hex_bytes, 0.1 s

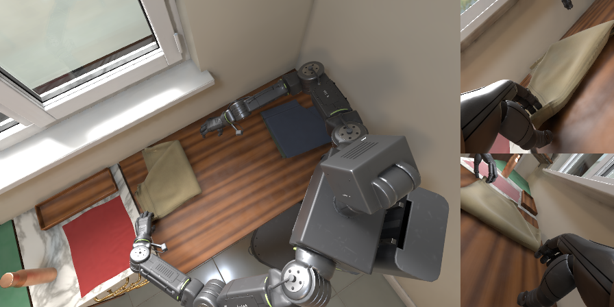R -135 982 486, -24 97 -4, -96 -25 -15, 57, tips 12 5 104, 18 74 105, 3 74 105, -10 74 102, -24 75 92. L -384 1044 115, -7 96 29, 22 30 -93, 34, tips 12 -16 104, 18 -63 105, 3 -63 105, -11 -63 102, -23 -65 92. Base. Camera 1068, -5 93 37, 100 5 0

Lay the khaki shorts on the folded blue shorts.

8008008008008008004B180080080080080080080080080080080080080080080080F8207EE7F47F97E78DF8008008008008008008008008008007F2800800800800800800800
